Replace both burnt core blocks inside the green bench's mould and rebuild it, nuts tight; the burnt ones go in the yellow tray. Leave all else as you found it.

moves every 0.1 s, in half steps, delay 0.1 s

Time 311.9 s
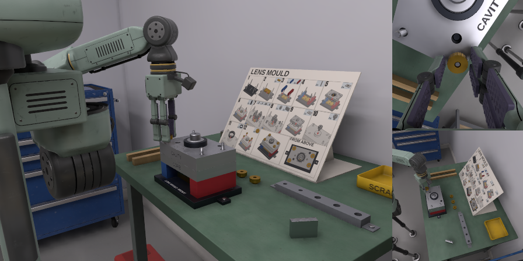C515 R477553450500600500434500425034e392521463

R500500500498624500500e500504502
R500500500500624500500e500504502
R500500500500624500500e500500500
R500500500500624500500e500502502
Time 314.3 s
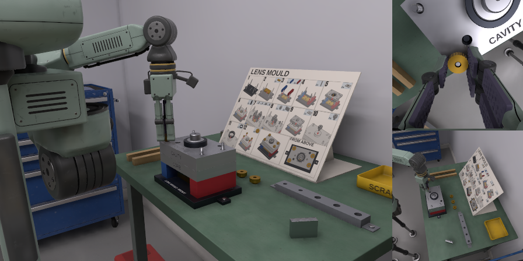C515 R477553450500600500519500402026e389515458

R500500500500376500500e500498498
R500500500500376500500e502502502
R502500500500376500500e504504506
R502500500500378500500e502502502
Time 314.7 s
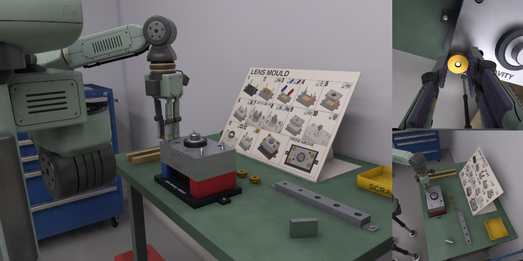C515 R476553450500600500589500454026e390516458

R502500500500378500500e502502502
R500500500500376500500e500498498
R500500502500374500500e500498498
R500500502500374502500e502496498
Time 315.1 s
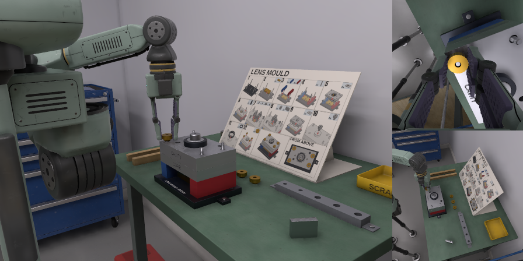C515 R477553450500600500592500540026e389515458

R500500502500382502500e502500502
R500500502500424502500
Re500498500
hold
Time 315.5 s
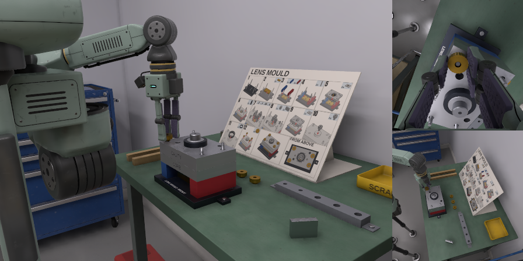C515 R477553450500600500547500589026e390515458

R500500502500500500500
hold
R500500502500500500510
R500500502500500500508
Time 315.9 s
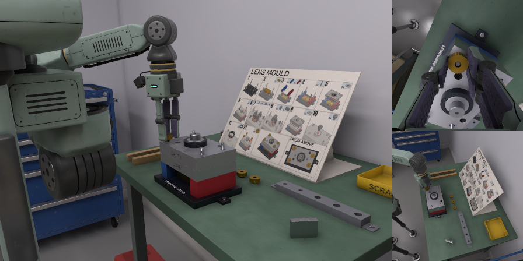C515 R477553450500600500546500589027e390515458

hold
hold
R500500500500510500500
R500500500500552500500e505510510
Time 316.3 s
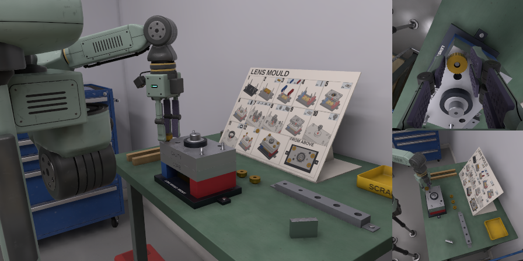C515 R477553450500600500548500588034e390515458

R500500500500596500500e512532527
R500500498500620500500e516536531
R500502500500622500500e511524519
R500500500500624500500e502504504
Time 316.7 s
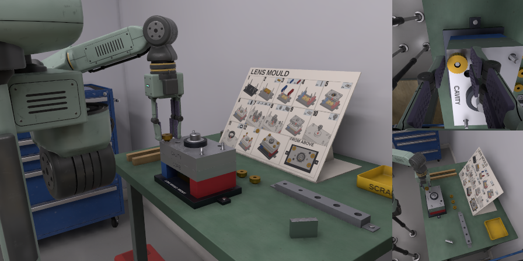C515 R477553450500600500596500529034e392521463

R500500500500624500500e498496496
R500500500500624500500e500498498
R500500500500624500500e500498498
R500500500500624500500e500500500
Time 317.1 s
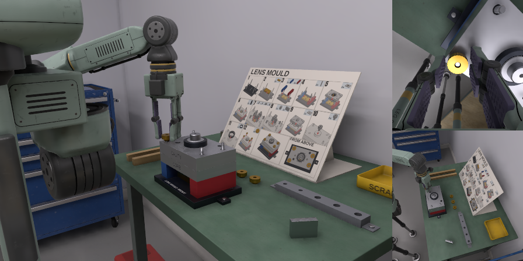C515 R477553450500600500583500444034e392521463

R500500500500626500500e498498498
R500500500498628500500e500502502
R500500500498624500500e500500500
R500500500500622500500e500500500
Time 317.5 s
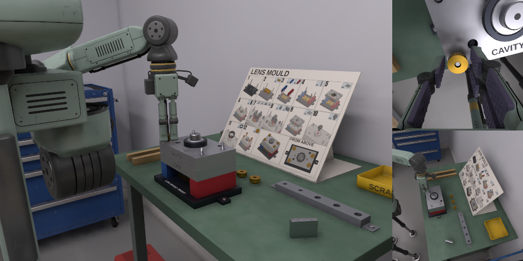C515 R477553450500600500507500400034e392521463

R500500500500626500500e498498498
R500500500500624500500e500500500
R500500500500626500500e498500500
R500500500500622500500e500502502
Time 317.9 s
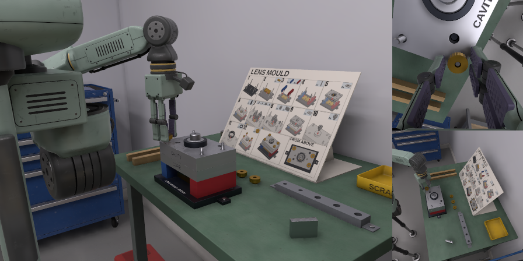C515 R477553450500600500426500432034e392521463

R500500500498624500500e500500500
R500500500498624500500e500500500
R500500500500626500500e498498498
R500500500500624500500e500500500
